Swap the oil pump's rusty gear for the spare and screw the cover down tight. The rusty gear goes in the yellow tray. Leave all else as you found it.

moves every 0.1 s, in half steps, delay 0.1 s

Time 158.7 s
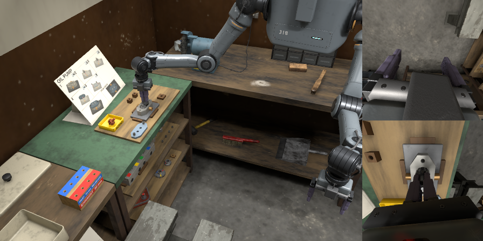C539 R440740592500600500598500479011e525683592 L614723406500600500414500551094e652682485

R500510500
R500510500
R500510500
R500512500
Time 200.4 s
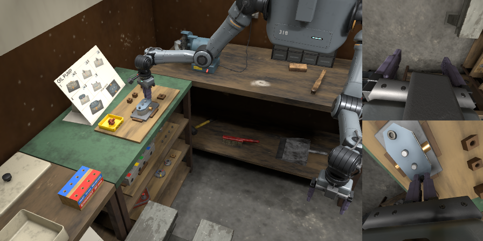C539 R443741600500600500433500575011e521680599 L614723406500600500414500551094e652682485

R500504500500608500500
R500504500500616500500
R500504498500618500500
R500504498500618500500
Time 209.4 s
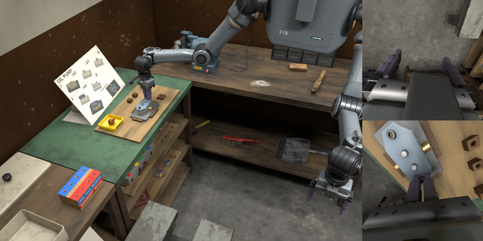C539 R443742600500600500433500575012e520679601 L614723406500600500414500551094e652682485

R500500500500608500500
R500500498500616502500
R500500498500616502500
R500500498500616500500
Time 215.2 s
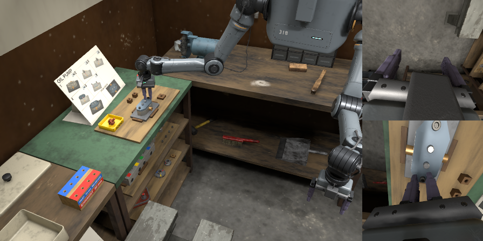C539 R443742600500600500401500490020e533687592 L614723406500600500414500551094e652682485

R500500500500384500500
R500500500500384500500
R500500500498384500500
R498500500498386500500
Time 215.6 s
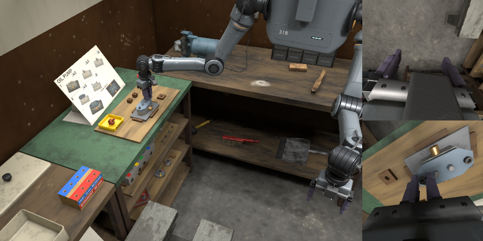C539 R443742600500600501446501416020e533688592 L614723406500600500414500551094e652682485

R498500500500386500500
R500500500500384500500e479488509
R500500500500384500500
R500498502500384500500
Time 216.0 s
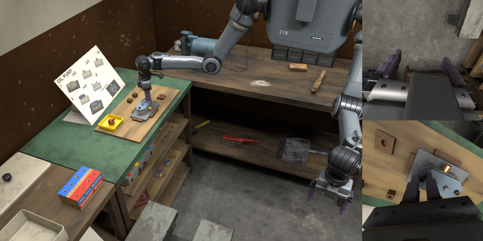C539 R443742599500600500532500405020e530686593 L614723406500600500414500551094e652682485

R502500500500384498500
R500500500500386498500
R498500500500386500500
R500500500498384500500e482486514
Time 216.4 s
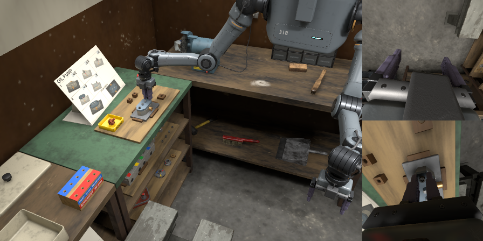C539 R443742600500600501594500465020e525683597 L614723406500600500414500551094e652682485

R502500500499384498500e493494502
R500500500500384500500e499500498
R500500500500384500500e500502500
R500500500500384500500e500502498
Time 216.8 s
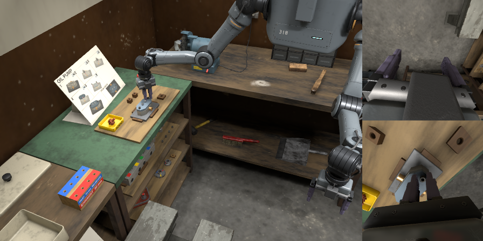C539 R443742599500600500586500552020e523681598 L614723406500600500414500551094e652682485

R498500500500384500500e500500500
R500500500500384500500e502500500
R500500500500384500500e500500500
R500500500500384500500e494494509
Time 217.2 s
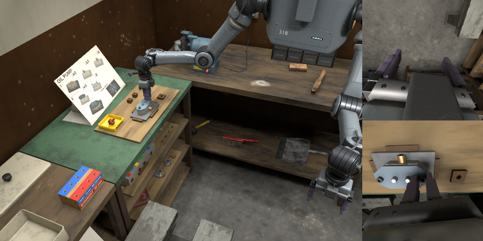C539 R443742600500600500513500599020e523681598 L614723406500600500414500551094e652682485

R500500500500388500480e485488517
R500498500500404500500
R500500502500426500500
R500500502500458500500
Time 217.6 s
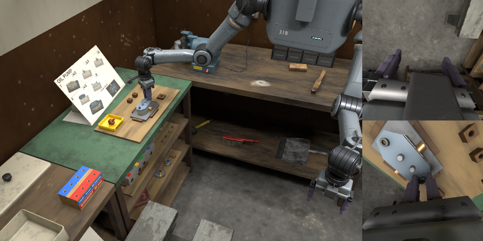C539 R443742599500600500436500576019e520679601 L614723406500600500414500551094e652682485

hold
hold
hold
hold
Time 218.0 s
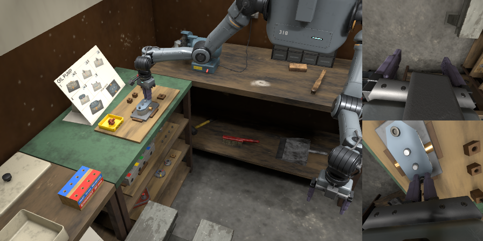C539 R443742600500600500422500563012e519677604 L614723406500600500414500551094e652682485

R500500500500530500500e508510484
R500500500500564500500
R500500500500590500500
R500500500500608500500
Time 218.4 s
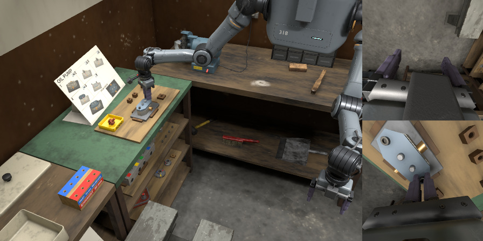C539 R443742600500600501447499585012e520679601 L614723406500600500414500551094e652682485

R500502500500614500500
R500502498500616500500
R500502498500618502500
R500502498500618502500
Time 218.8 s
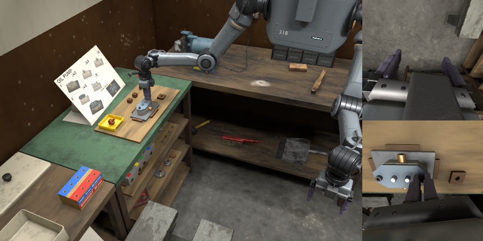C539 R443742600500600501531499595012e526683596 L614723406500600500414500551094e652682485

R500502498500618500500
R500502498498616500500
R500502498498616501500
R500502498500618502500
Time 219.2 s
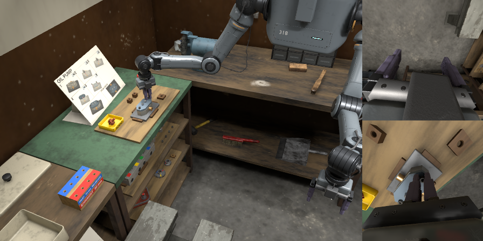C539 R443742600500600500594500535012e530686593 L614723406500600500414500551094e652682485

R499502498500618500500
R499502498500616500500
R499502498500616500500
R499502498500618502500
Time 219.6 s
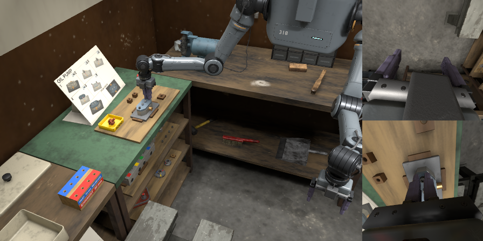C539 R443742600500600500586500449012e533688592 L614723406500600500414500551094e652682485

R499502498500618502500
R499502498500616500500
R499502498500616500500
R498502500500618500500
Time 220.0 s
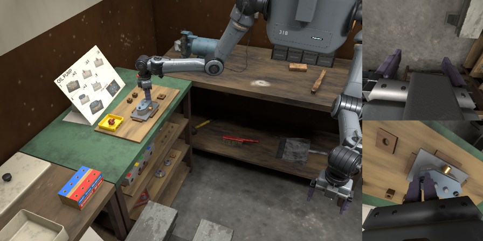C539 R443742600500600500514500401012e533688592 L614723406500600500414500551094e652682485

R498502500500618500500e481488495
R498502500500616500500
R498502500502618500500
R498502500502618500500
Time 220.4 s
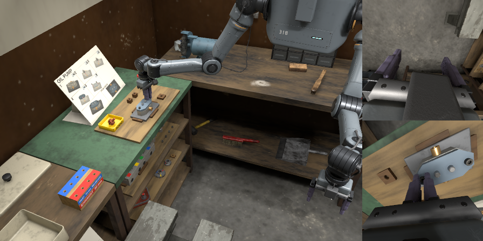C539 R443742600501600500431500427012e530686591 L614723406500600500414500551094e652682485

R498502500500618502500
R498502500500618502500
R498502500500616500500
R500502500500616500500e481488487
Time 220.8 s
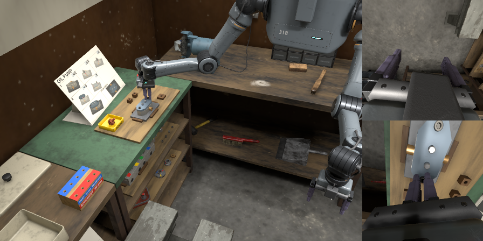C539 R443742600500600500400500509012e524682589 L614723406500600500414500551094e652682485

R500502500500618500500e495498495
R500502500500618500500e500500498
R500502500502616500500e500500498
R500502500502616500500e500500498
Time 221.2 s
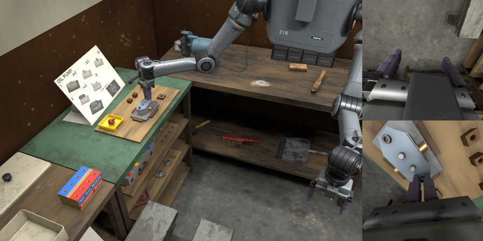C539 R443742600500600500445500583012e522681587 L614723406500600500414500551094e652682485

R500502500500616500500e500500498
R500502500500616500500e500500498
R500502498500618500500e495496495
R500502498500614500500e490492489
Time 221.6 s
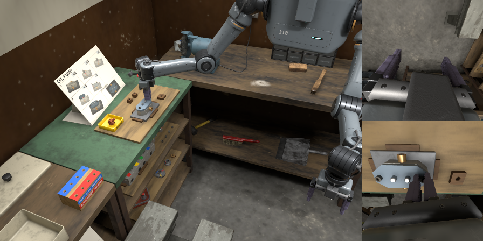C539 R443742600500600500531500595012e522681587 L614723406500600500414500551094e652682485

R500502498500596500500
R500502498500574500510
R500502498500542500509
R500502498500514500500
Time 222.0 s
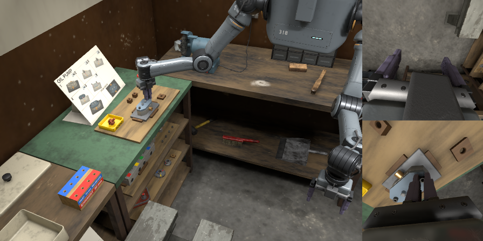C539 R443742600500600500583500556012e518678584 L613723406500600500414500551094e652682485

hold
hold
hold
hold
hold
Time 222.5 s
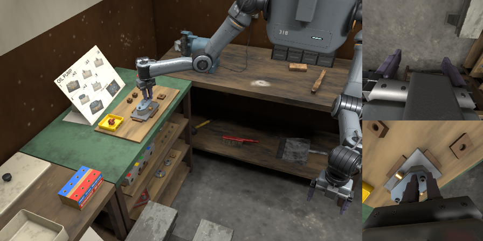C539 R443743600500600500584500554021e518677583 L614723406500600500414500551094e652682485

hold
R498486500e505506520
R498472501500498500524e508510541
R499462514500484500500e512510559
R496456526500464500500e516510566
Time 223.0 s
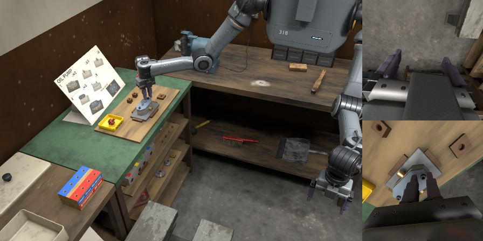C539 R443739600500600500584500555021e519678587 L614723406500600500414500551094e652682485

R491450543500436500500
R485448560498414500500
R482452572498404500500
R481462578500400500500
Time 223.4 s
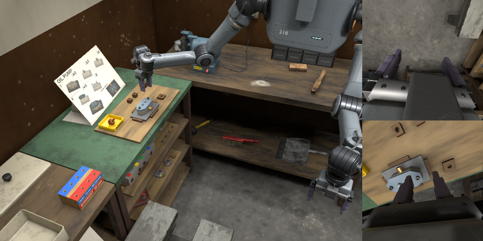C539 R441729609500600500551500586045e521679601 L614723406500600500414500551094e652682485

R481474584500402500500
R481482586500402500500
R478490589500400500500
R477498591500402502500
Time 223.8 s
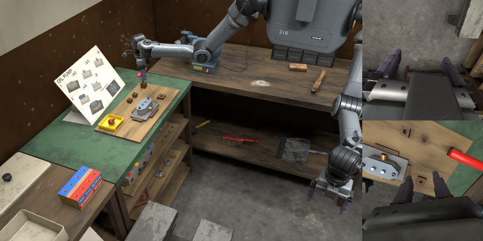C539 R436722627501600500476500597045e519677606 L614723406500600500414500551094e652682485

R477500591500404502500
R479502585500412500500
R484500564502434500500
R490500539501458502500
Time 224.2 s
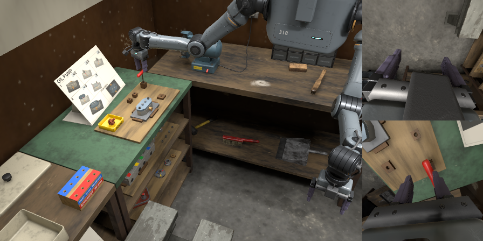C539 R431722647501600499418501557045e513669611 L614723406500600500414500551094e652682485

R498502518500480502500
R499502506500494500500
hold
hold
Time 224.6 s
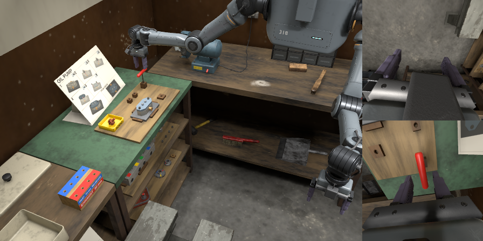C539 R430722652500600500408500539045e511667614 L614723406500600500414500551094e652682485

R500512500
R502524500502500500500
R502536499
R500542498
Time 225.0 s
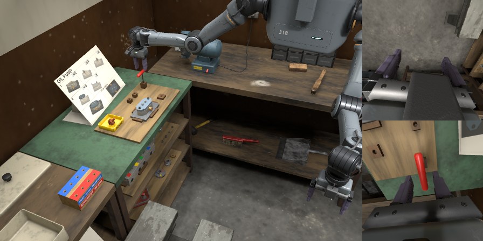C539 R430725652500600500408500539045e511667614 L613723406500600500414500551094e652682485

R500536500
R498526501
R500516500
hold
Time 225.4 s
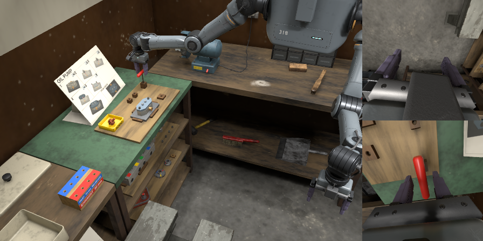C539 R430733652500600501408500539045e511666613 L614723406500600500414500551094e652682485

R500500500
R500498500502502500460
R500498500500502500460
R500502500500500500460
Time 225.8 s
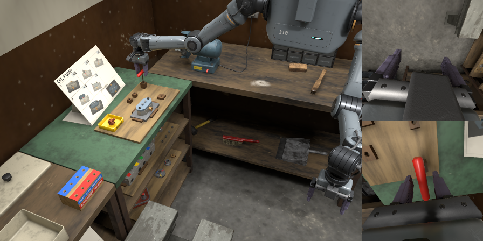C539 R430733652500600501408499540045e511667613 L614723406500600500414500551094e652682485

hold
R500500500500500500461
hold
hold
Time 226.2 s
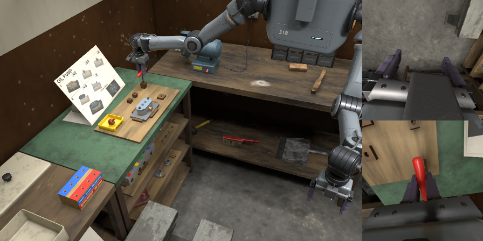C539 R430733652500600501408499540018e511667613 L614723406500600500414500551094e652682485

hold
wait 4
R500488500
R500472500
R500458500
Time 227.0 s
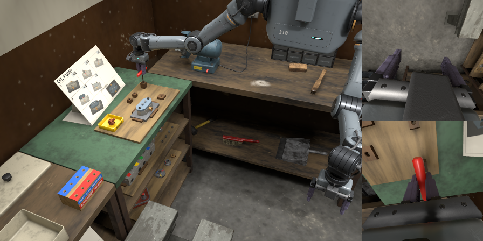C539 R430731652500600501408499540018e511667613 L614723406500600500414500551094e652682485

R500448500
R500444500498498500500
R501446494498496500500
R505454479498488500500
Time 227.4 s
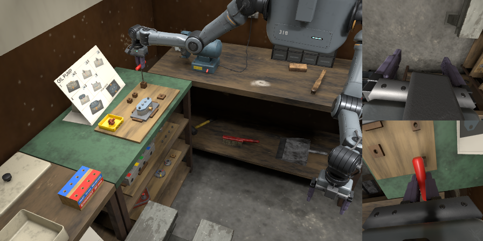C539 R430720652499600500408499539018e512667614 L614723406500600500414500551094e652682485

R511466457500478498500
R517482432500466498500
R520496410498454500500
R524502397498448500500
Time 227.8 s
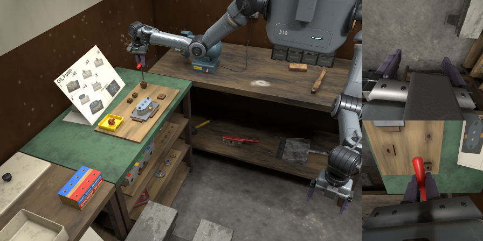C539 R433714640500600501402500519018e516672611 L613723406500600500414500551094e652682485

R525502393500446500500
R524500395500446500500e532534446
R526500397499446498500
R522500404498450500500
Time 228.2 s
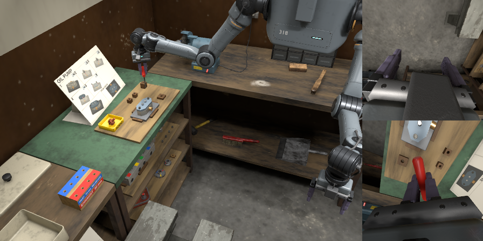C539 R439714617500600501403500477018e524681601 L614723406500600500414500551094e652682485

R519502416498456500500
R514502437498468500500
R507500463500480500500
R502498484
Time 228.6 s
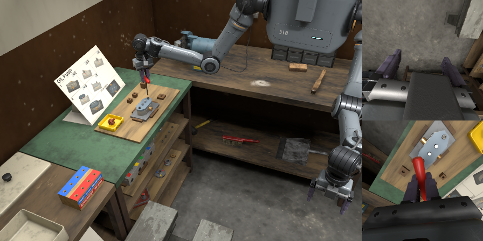C539 R443714601500600500413500450018e529685592 L614723406500600500414500551094e652682485

R501500496
hold
hold
R500508502500498500500
R500516502
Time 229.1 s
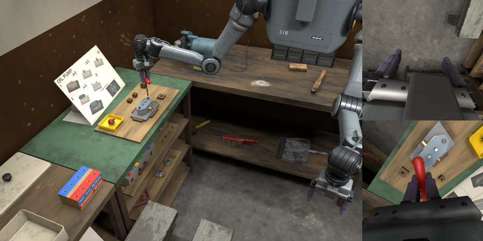C539 R443714600500600500414500448018e529686591 L614723406500600500414500551094e652682485

R500516502
R500510500
R500508500
R500506500
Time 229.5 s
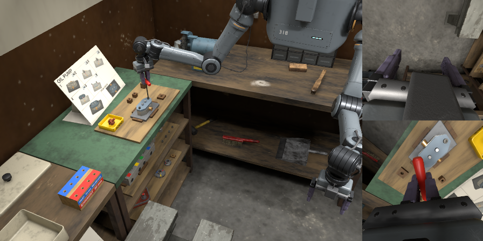C539 R443717600500600500415500448018e530686591 L614723406500600500414500551094e652682485

R500504500
hold
hold
hold
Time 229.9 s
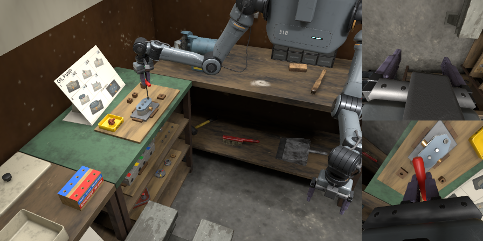C539 R443718600500600500415500448018e530686591 L614723406500600500414500551094e652682485

R500502500500502498500
R500504500500508498500
R500502500500530500500
R502502500500554500500
R502502499500564500500
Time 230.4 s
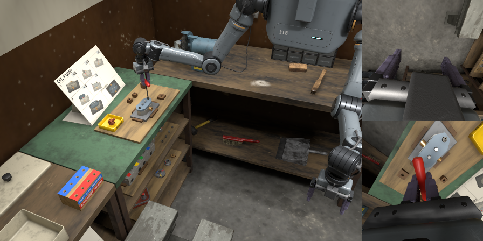C539 R443718600500600500410500457018e530686592 L613723406500600500414500551094e652682485

R500502498500566500500
R500502498500564500500
R500502498500564500500
R500502498500564500500
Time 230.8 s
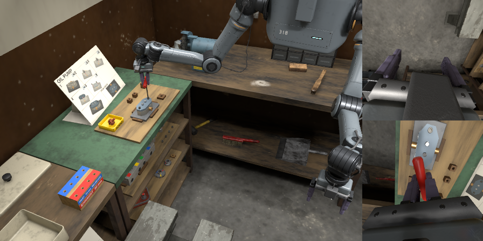C539 R443718600500600500400500506018e530686595 L613723406500600500414500551094e652682485

R500502498500564500500
R500502498498564500500
R500502498498566501500
R500502498500566502500
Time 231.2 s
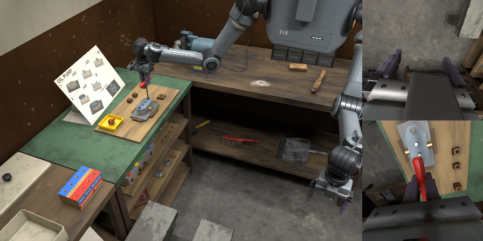C539 R443718600500600501415500553018e529685598 L613723406500600500414500551094e652682485

R499502498500566500500
R498502500498566500500
R500502500498564501500
R500502500500550502500
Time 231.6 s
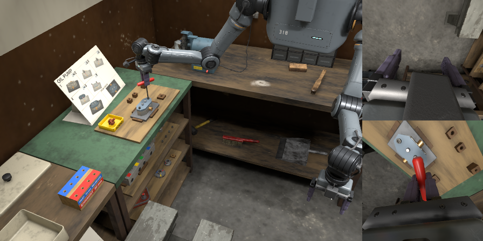C539 R443718600501600500450500587018e528684601 L614723406500600500414500551094e652682485

R498502500500534500500
R498502500500528500500
R498502500500528500500
R498502500500526500500
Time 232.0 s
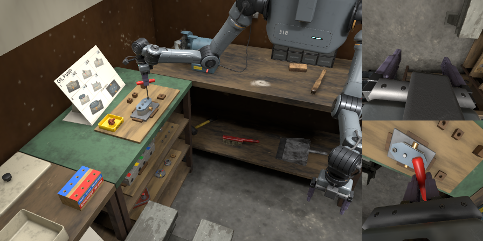C539 R443718600500600500475500597018e527683602 L614723406500600500414500551094e652682485

R498502500500526500500
R498502500500528502500
R498502500500528502500
R498502500500528500500
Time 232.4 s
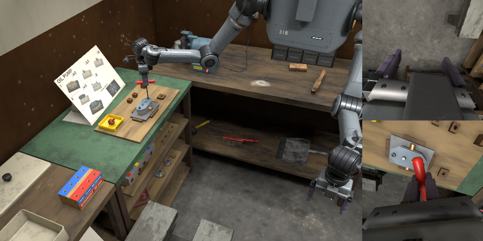C539 R443718600500600500491500600018e526682603 L614723406500600500414500551094e652682485

R498502500500528500500
R498502500500528500500
R498502500500530500500
R500500500500500500500
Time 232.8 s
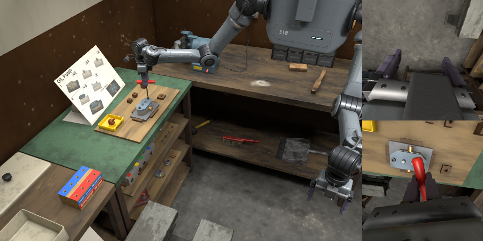C539 R443718600500600500507500600018e526682604 L614723406500600500414500551094e652682485

hold
hold
hold
hold
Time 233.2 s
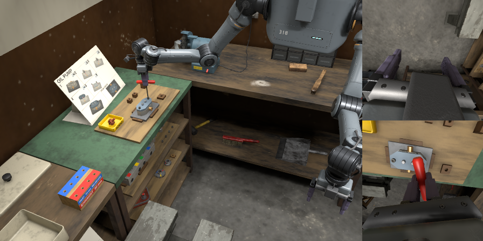C539 R443718600501600500507500600018e526682604 L614723406500600500414500551094e652682485

R500500500500496500500
R498500500500484500500
R498498500500474500500
R500492500500480502500
